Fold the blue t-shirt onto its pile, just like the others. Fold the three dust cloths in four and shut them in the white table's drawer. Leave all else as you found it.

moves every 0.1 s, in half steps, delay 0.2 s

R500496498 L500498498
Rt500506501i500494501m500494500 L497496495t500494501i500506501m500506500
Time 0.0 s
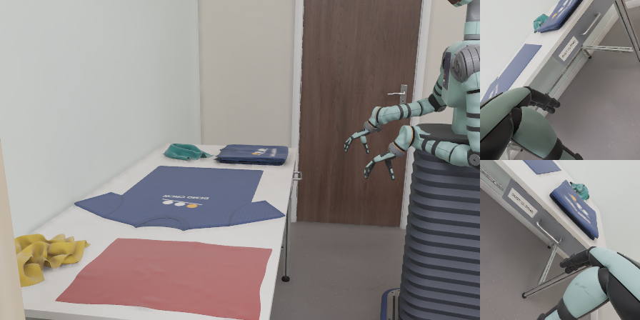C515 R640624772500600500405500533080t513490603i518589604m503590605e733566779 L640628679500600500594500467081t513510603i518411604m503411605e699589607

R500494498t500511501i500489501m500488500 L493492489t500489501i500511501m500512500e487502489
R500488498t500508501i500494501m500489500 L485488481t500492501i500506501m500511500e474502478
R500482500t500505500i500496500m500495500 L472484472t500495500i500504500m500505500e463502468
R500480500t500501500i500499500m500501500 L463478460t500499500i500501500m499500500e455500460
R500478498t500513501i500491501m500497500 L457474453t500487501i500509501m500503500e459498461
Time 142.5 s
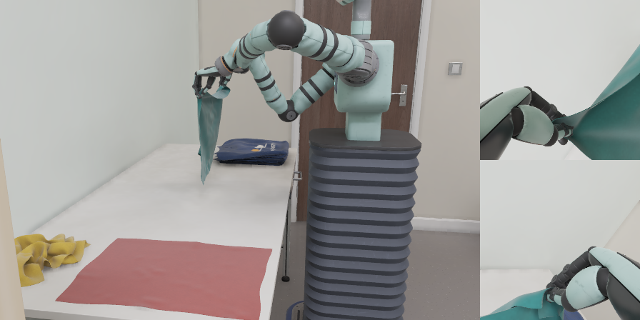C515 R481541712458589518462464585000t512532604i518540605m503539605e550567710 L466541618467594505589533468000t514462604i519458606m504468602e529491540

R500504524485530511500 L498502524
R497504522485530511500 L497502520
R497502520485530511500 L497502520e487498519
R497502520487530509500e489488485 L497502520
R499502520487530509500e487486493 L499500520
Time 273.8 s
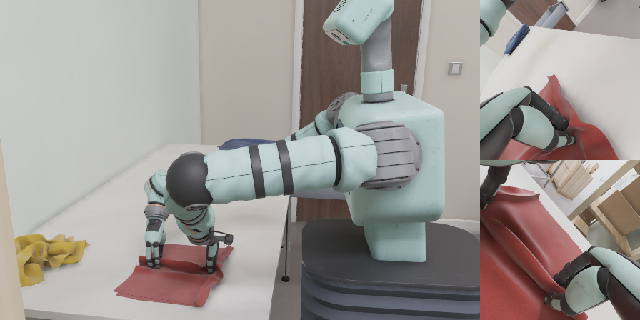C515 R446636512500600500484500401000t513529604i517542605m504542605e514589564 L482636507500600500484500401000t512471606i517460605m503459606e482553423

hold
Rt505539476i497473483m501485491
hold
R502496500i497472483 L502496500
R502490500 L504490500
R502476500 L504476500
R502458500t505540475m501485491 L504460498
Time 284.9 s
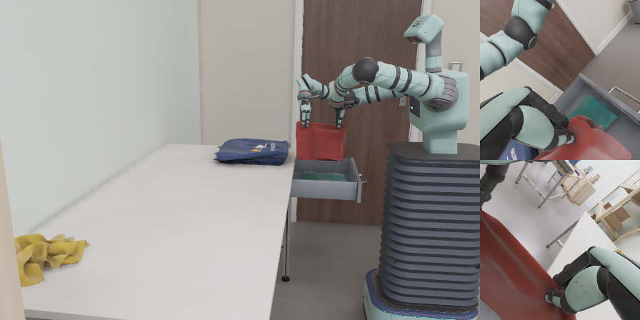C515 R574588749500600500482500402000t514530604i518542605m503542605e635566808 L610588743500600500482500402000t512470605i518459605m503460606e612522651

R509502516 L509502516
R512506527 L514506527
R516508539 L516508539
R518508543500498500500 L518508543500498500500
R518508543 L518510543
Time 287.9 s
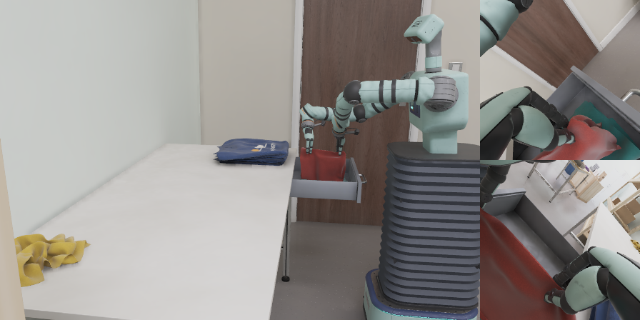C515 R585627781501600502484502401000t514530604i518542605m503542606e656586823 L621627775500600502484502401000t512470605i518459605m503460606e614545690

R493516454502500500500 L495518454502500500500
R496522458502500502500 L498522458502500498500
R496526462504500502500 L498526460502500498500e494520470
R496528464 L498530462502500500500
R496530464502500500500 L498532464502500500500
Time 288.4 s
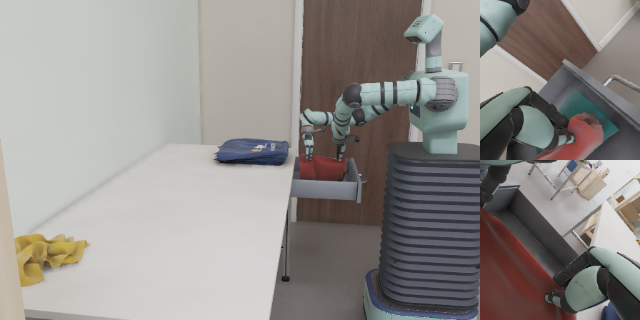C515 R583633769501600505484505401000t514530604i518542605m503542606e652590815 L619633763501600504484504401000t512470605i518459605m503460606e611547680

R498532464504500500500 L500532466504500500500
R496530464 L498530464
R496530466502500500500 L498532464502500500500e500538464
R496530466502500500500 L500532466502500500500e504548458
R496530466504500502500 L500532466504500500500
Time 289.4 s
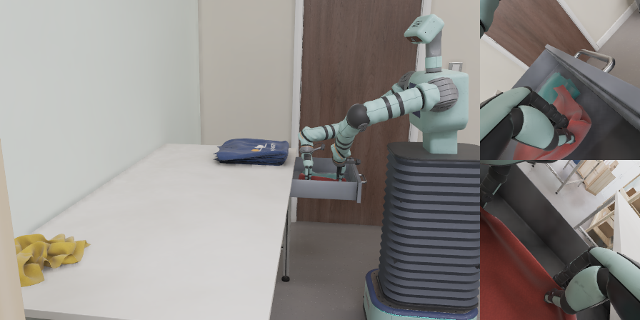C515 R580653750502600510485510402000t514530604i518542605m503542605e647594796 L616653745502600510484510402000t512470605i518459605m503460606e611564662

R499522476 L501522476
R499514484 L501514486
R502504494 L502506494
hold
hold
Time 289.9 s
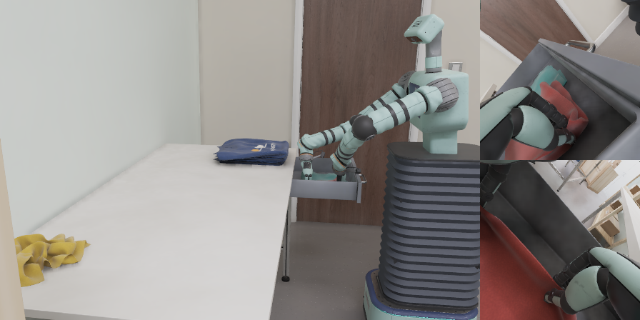C515 R579660744502599511484511402000t514530604i518542605m503542605e645594787 L615660738502599510484510402000t512470605i518459605m503460606e615574654

hold
hold
hold
L504496502
hold
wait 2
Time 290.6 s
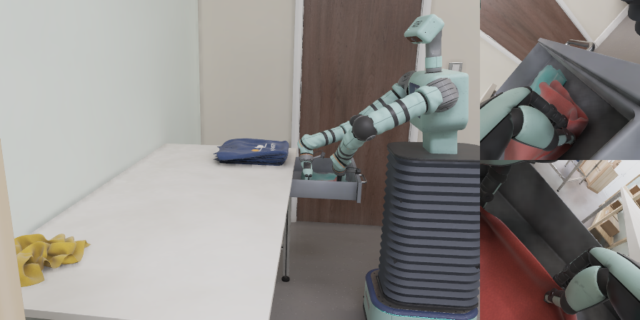C515 R579660744502599511484511402000t514530604i518542605m503542605e645594787 L615660738502599510484510402000t512470605i518459605m503460606e615574654

R502492500498500500500t504536479i497476486m501488493 L502492500t506461477i497523486m501513491
R502490500t501516493i499496497m500504498 L502490500t503483492i499504497m500496498
R502488498t499489500i500521501m500519500 L504488498t501512500i500480501m500479500
R502488498498500500500t499479500i500526500m500522500 L504488498498500500500t500523500i500469501m500475500
R504488498t499473501i500527499m500519500 L502488498t500526500i500472499m500480499
R504490500t499484501i500513499m500513500 L502490500498500502500t500515500i500487499m500487499
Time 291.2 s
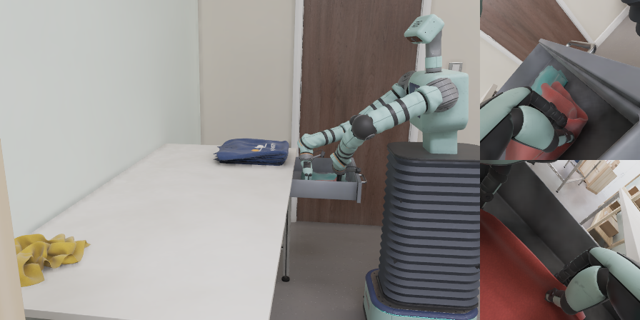C515 R579659744502600510484510402003t514532603i518546606m503548605e645594787 L615659738502599510484510402002t512468604i518455605m503452606e615573654

R502490500498500500500t500495500 L504490498
R502488498 L504488500498500500500t500501500i500501500m500497500
R502488498i500499500m500501500 L504488498e494486506
R502488500498500502500 L504488498498500500500e494486506
R502488500 L502488500
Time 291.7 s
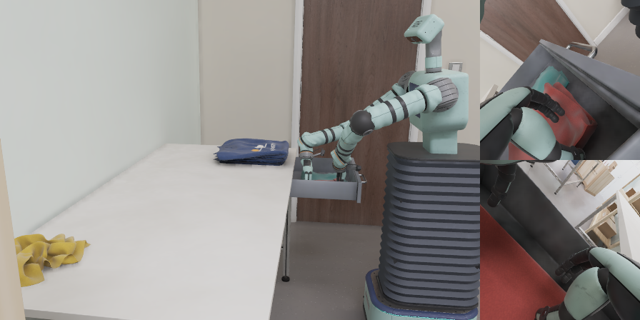C515 R579656743502600508484508402049t513508604i518570605m503570605e645594788 L615657738501600508484508402049t513492605i518430605m503430605e613569655

R502488498 L504488500
R502486498498500500500 L504486500498500500500
R504480500 L504480500496500500500
R504464502496500500500 L504464502496500502500
R504450504492500500500 L504450502494500502500
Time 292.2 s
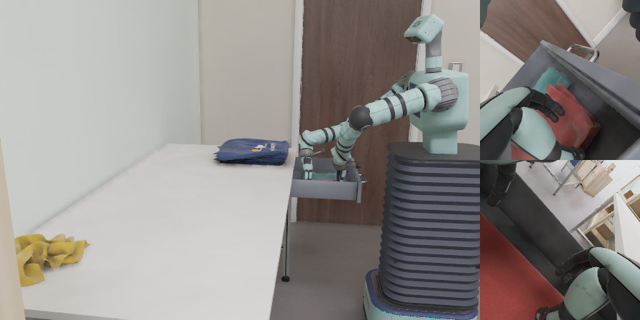C515 R578654743501600507484507401048t513509604i518570605m503570605e645594790 L614654737501600507484507402049t512491605i518430605m503430605e612565656

R505442510492502500500 L504442498492498500500e489438511
R507438514492506502500 L501438490492494500500
R509440518494514502500 L497438480494488500500
R511444519498524500500 L494442470498480500500
R513446523500528498500 L490446464500474500500
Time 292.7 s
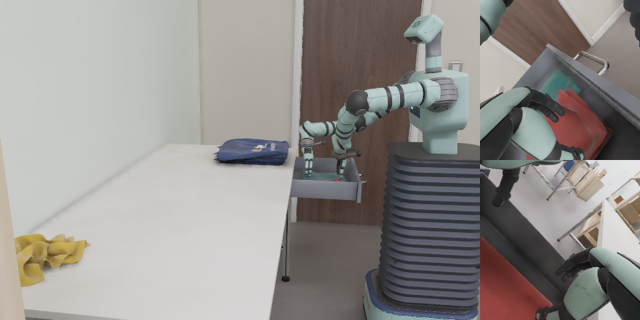C515 R579641745500600501482501402048t513509604i518570605m503570605e647594797 L614641736500600501486501401049t512491605i518430605m503430605e609550658

R514446527500530498500 L488448463500474498500
R512448529500530500500 L488450463500476498500
R514448529498528500500 L488450461500474500500
R514446529498528500500 L486448461500474500500
R514448529500528498500 L486448461500476500500
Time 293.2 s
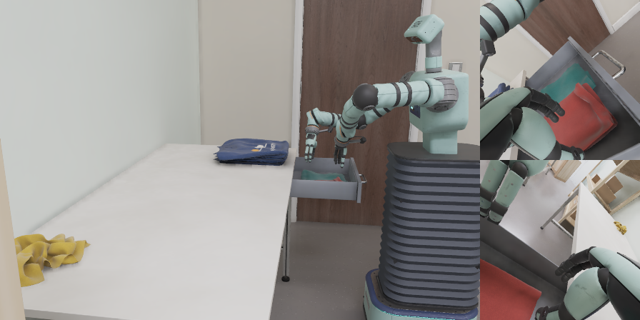C515 R582628751500600501459500409048t513509604i518570605m503570605e652593810 L610628728500600500506500400049t512491605i518430605m503430605e611544641

R514448529500528498500 L486448463500476500500
R514448529500528500500 L486448463498474500500
R512452527500526500500 L488452465498476500500
R509458522500522500500 L490460470500480500500
R509470516500516498500 L493470478500488500500
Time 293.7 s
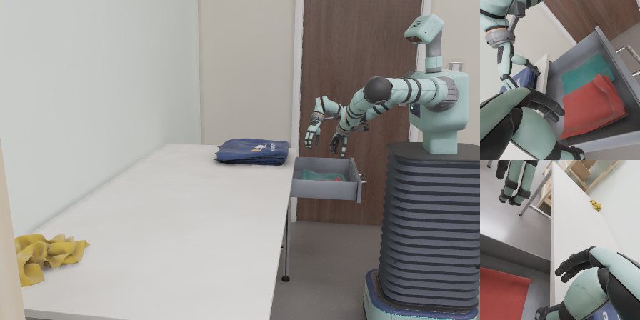C515 R585612760499600500434500425048t513509604i518570605m503570605e656588821 L605612716499600500533500406049t512491605i518430605m503430605e617536628

R507480510500510498500 L495480486500492498500
hold
R500496502
hold
R502496500 L502496500
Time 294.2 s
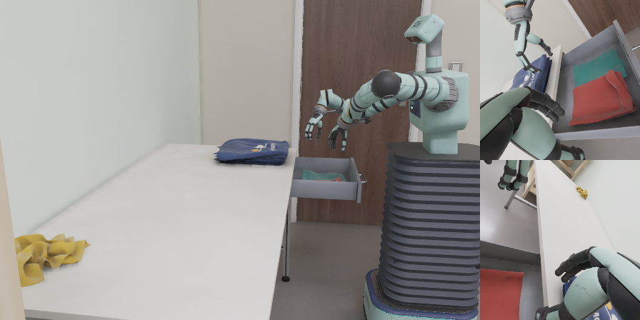C515 R587606764500600500424500435048t513509604i518570605m503570605e656585825 L603606711500600500544500410049t512491605i518430605m503430605e621532623

hold
B501505500
B503514500
B506524499
B508533499
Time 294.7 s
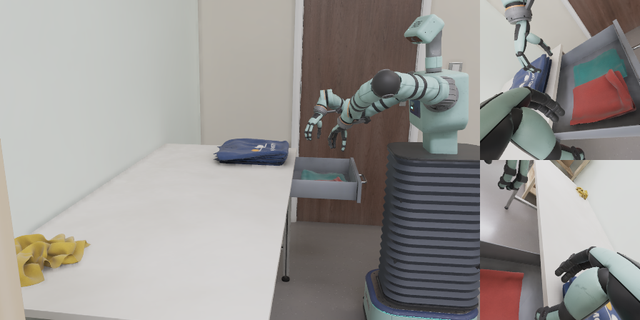C515 R586606763500600500424500435048t513509604i518570605m503570605e656585824 L603605710500600500544500410049t512491605i518430605m503430605e621531622

B510542500
B512549500
B513555499
B514559499
B515563499
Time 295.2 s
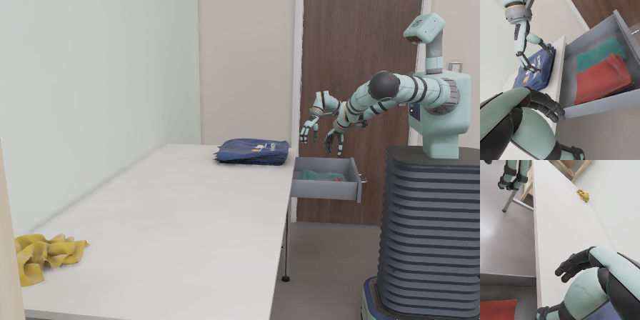C515 R578606742500600500424500435048t513509604i518570605m503570605e648585805 L594606688500600500544500410049t512491605i518430605m503430605e613531603

B516565499
B516564499
B515562499
B514559499
B513554499
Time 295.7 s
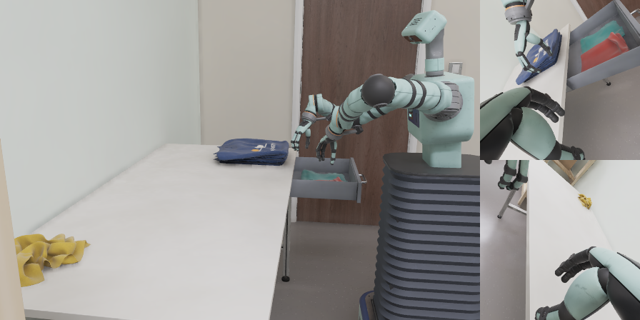C515 R564606708500600500424500435048t513509604i518570605m503570605e636585772 L580606655500600500543500410049t512491605i518430605m503430605e599531570

B511548499
B510541499
B508532499
B505523500
B503513500
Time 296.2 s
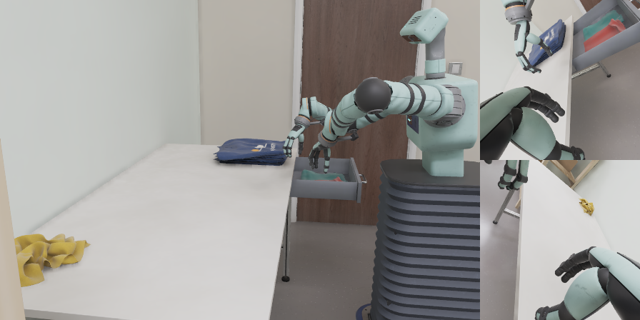C515 R554605683500600500424501435048t513509604i518570605m503570605e625585745 L570606629500600500543500410049t512491605i518430605m503430605e587531544

B502505500
B503504502
B506507505
B510512508
B514518510
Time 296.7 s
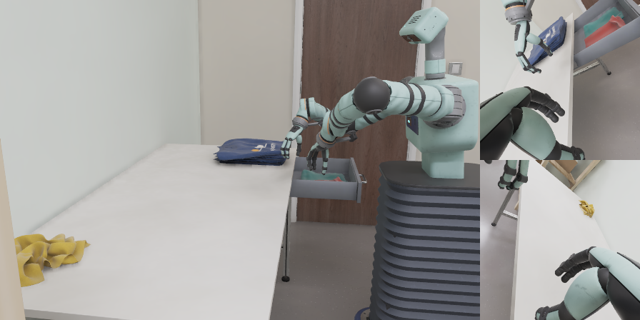C515 R551605678500600500424500435048t513509604i518570605m503570605e622585738 L568605625500600500543500410049t512491605i518430605m503430605e584531537

B518523513
B521528516
B524532518
B528536520
B530539523
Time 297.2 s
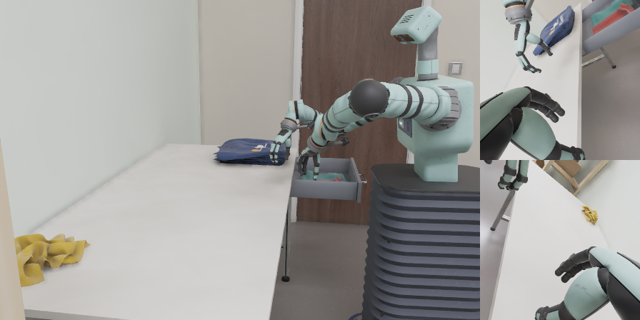C515 R537606661500600500427500431048t513509604i518570605m503570605e607585726 L556606608500600500548500412049t512491605i518430605m503430605e579532523

B532543525
B535547526
B537549528
B539551529
B541554530
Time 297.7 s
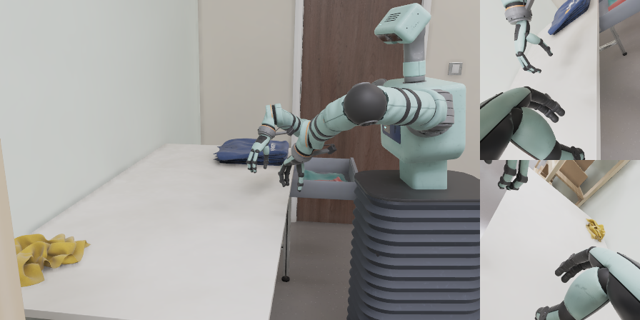C515 R515606627500600500434500425048t513509604i518570605m503570605e579585699 L538605576500600500556500417049t512491605i518430605m503430605e569531495

B541556531
B542557532
B543557533
B542557533
B542558532
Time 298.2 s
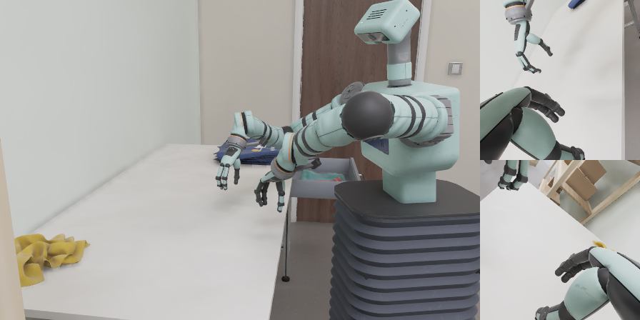C515 R490606580500600500444500417048t513509604i518570605m503570605e545585661 L520606533500600500565500424049t512491605i518430605m503430605e560531456

B542557532
B542555532
B540554530
B539552529
B537549528
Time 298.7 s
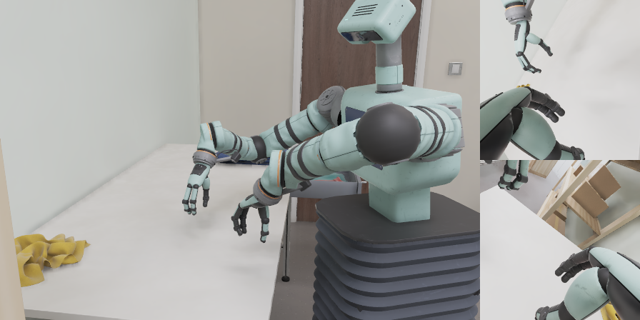C515 R471606529500600500454500411048t513509604i518570605m503570605e515585616 L506606486500600500574500433049t512491605i518430605m503430605e556531415

B535547527
B533544525
B531540523
B528537521
B524533518
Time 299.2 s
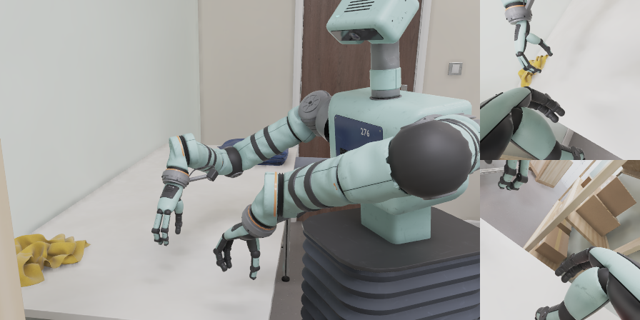C515 R460606484500600500464500407048t513509604i518570605m503570605e494585575 L499606445500600500581500441049t512491605i518430605m503430605e556531379

B521528516
B518523514
B515519511
B511514508
B507509505
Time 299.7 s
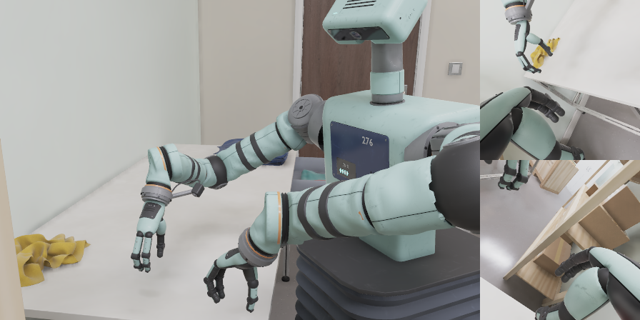C515 R455606457500600500470501405048t513509604i518570605m503570605e483585547 L497606420500600501584500446049t512491605i518430605m503430605e558531356

B503505502
hold
hold
hold
hold
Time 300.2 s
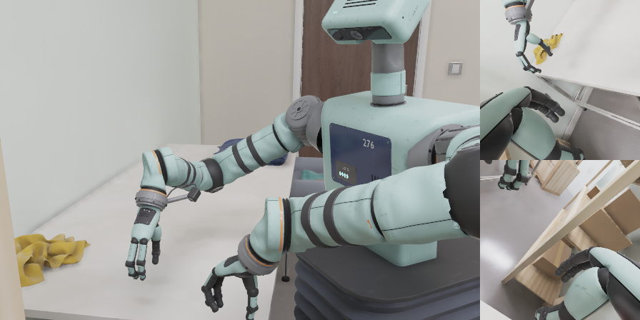C515 R455606451500600500471500404048t513509604i518570605m503570605e481585540 L497605415500600500585500447049t512491605i518430605m503430605e559531350

hold
hold
hold
hold
R498496508500504500500t500503500i500497500m500496500
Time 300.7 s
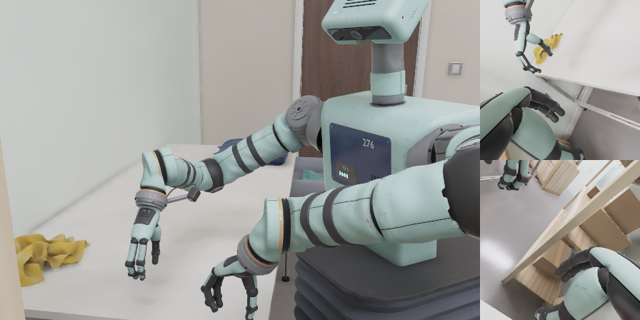C515 R454606451500600500471500404048t513509604i518570605m503570605e481585540 L497606415500600500585500447049t512491605i518430605m503430605e559531350

R493496517500508500500t500511499i500493499
R485496531500514500500t500502500i500498500m500498500
R477496545500520500500t500510499i500493500m500496499
R468496558500526500500t500497501i500501501m500499500
R462494568500532500500t500497500
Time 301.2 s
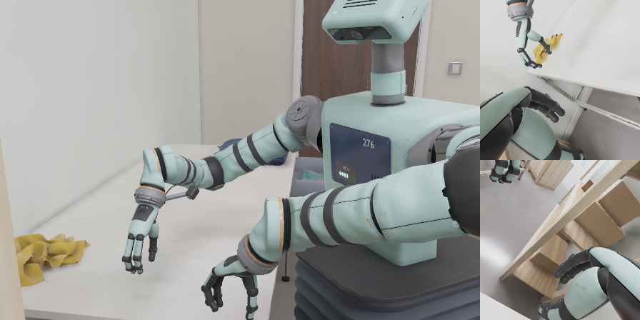C515 R452605456500600500463500407039t513515604i518565605m503567605e481584543 L497606415500600500585500447049t512491605i518430605m503430605e559531350

R459494573500534500500m500502500
R459494573502534501500m500501500e516494541
R459494573502534501500t500499500e516496537
R460494572500534500500
R460494572500534500500
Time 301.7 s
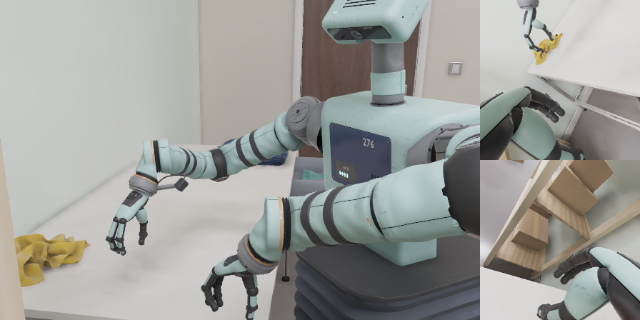C515 R440605475501600500437500423041t513513604i518566606m503566605e485582556 L497605415500600500585500447049t512491605i518430605m503430605e559531350

R459494573502534501500
R459494573501534503500
R460496572501534503500
R458496571502534501500
R457498570502536501500
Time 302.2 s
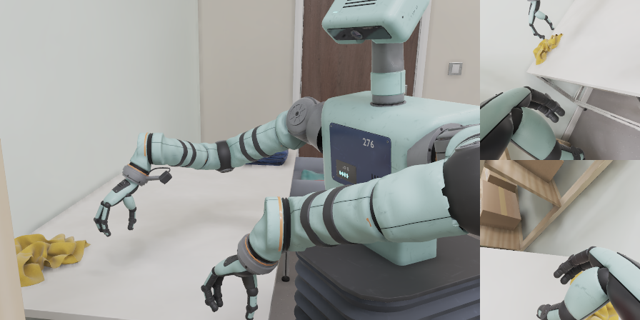C515 R428604495500600499415500447041t513512604i518566606m503566605e489578566 L497606415500600500585500447049t512491605i518430605m503430605e559531350

R461502561500536500500
R466504552500534500500e501504498
R466506549502534501500
R465510547502534501500
R465510547502534501500
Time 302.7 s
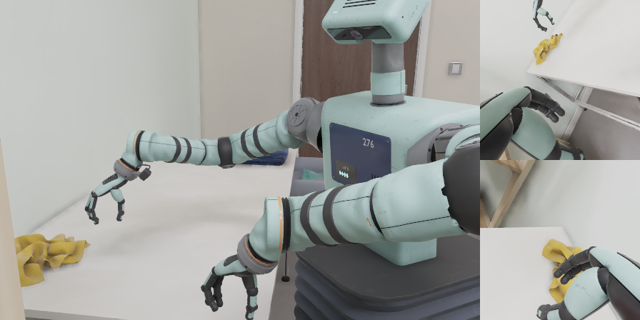C515 R416605513501600499402500478041t513512604i518566606m503566605e491576570 L497606415500600500585500447049t512491605i518430605m503430605e559531350

R465510547502534501500
R465510547502534501500
R465510547502534501500
R463512546501534503500
R464510544501534503500
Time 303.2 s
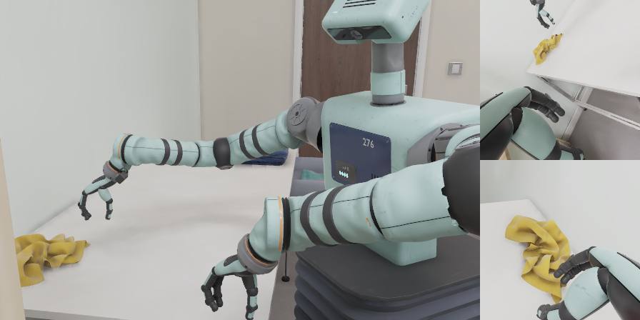C515 R405609526501600500401501511041t513512604i518566606m503566605e489576568 L497606415500600500585500447049t512491605i518430605m503430605e559531350

R468512542502534501500
R470514538502534501500
R471520536502532501500
R474528534502526501500
R481538526501518503500
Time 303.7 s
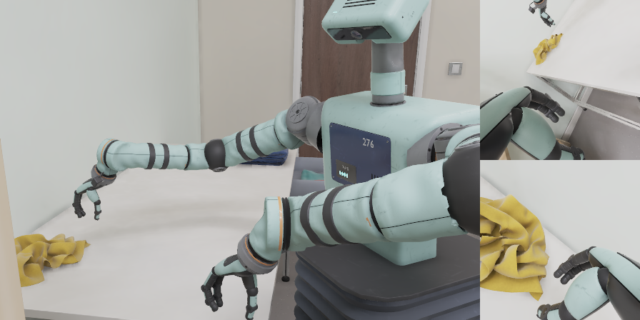C515 R395613539501600500410501543041t513512604i518566606m503566605e485576561 L497606415500600500585500447049t512491605i518430605m503430605e559531350

R487542516501514503500
R494534506502508501500
R499520502502504501500
hold
R503498499
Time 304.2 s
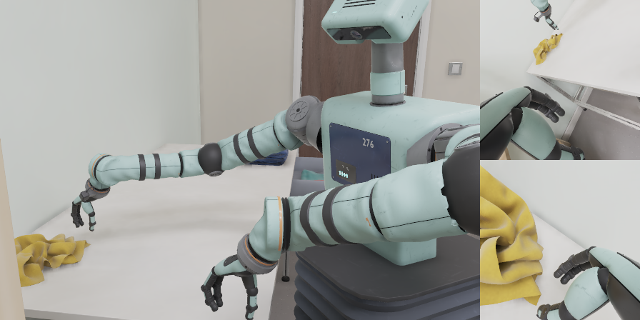C515 R391624544500600500417500556041t513512604i518566606m503566605e482578555 L497606415500600500585500447049t512491605i518430605m503430605e559531350

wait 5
R504496497
hold
hold
hold
R501504498
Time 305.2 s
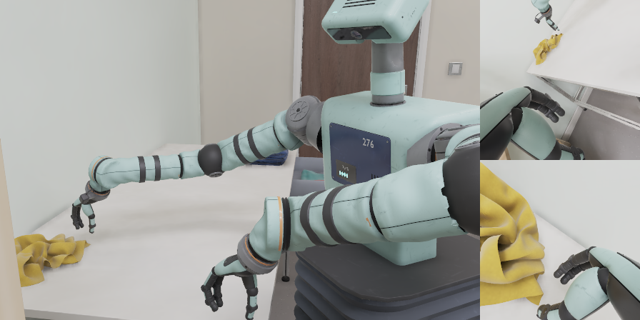C515 R391625544500600501417500556041t513512604i518566606m503566605e482578554 L497606415500600500585500447049t512491605i518430605m503430605e559531350

R500512500
R500522500
R500528500
R500524500
R500516500
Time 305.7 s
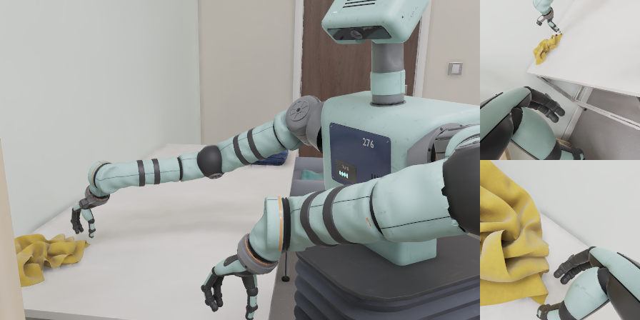C515 R390629544500600500417500556041t513512604i518566606m503566605e482579553 L497606415500600500585500447049t512491605i518430605m503430605e559531350

R503510499
R503508499
R503508499
R503508499
R503508499
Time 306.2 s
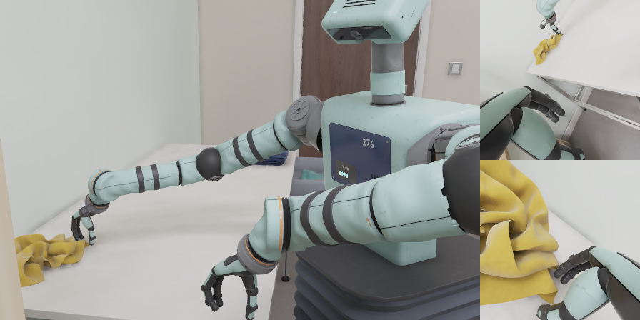C515 R389634544500600500417500556041t513512604i518566606m503566605e481580550 L497606415500600500585500447049t512491605i518430605m503430605e559531350

R503506499
hold
hold
hold
Rt500505500i500494499m500495500
Ri500494500
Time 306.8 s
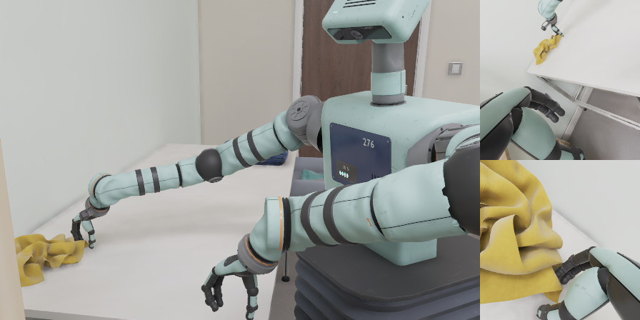C515 R389636544500600501417500556041t513512604i518566606m503566605e481580549 L497606415500600500585500447049t512491605i518430605m503430605e559531350

Rt500505500m500495500
Rt500504500i500495500m500495500
Rt500504500i500494500m500495500
Rt500504500i500494500m500495500
Rt500504500i500494500m500495500
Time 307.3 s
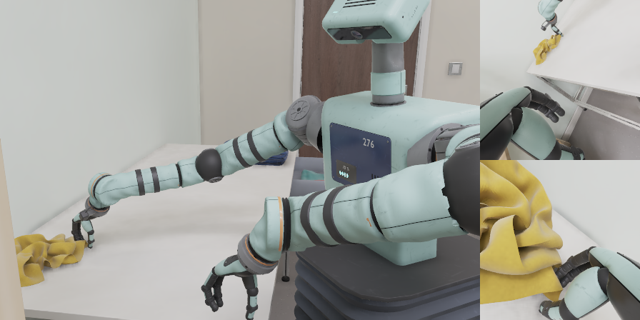C515 R389636544500600501417500556029t513518604i518560606m503559605e481580549 L497606415500600500585500447049t512491605i518430605m503430605e559531350

Rt500504500i500493500m500495500
Rt500504500i500493499m500495500
Rt500504500i500493499m500495500
Rt500504500i500493500m500495500
Rt500505500m500495500
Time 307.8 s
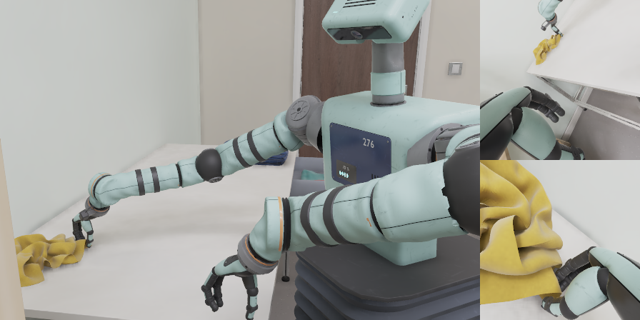C515 R389636544500600501417500556015t513523604i518551605m503552605e481580549 L497606415500600500585500447049t512491605i518430605m503430605e559531350

Rt500505500i500494500m500495500
Rt500505500i500493499m500495500
Rt500505500i500493498m500495500
Rt500506500i500495498m500495500
Rt500507500m500494500
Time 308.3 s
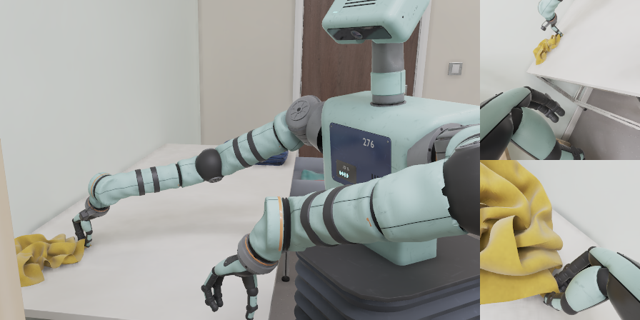C515 R389636544500600500417500556002t513528605i518542606m503544606e481580549 L497606415500600500585500447049t512491605i518430605m503430605e559531350

Rt500508499
Rt501512497i499496499m500496498
Rt503528488i497485493m501491494
Rt506540476i496475486m502486491
Rt507542472i495473482m502485490
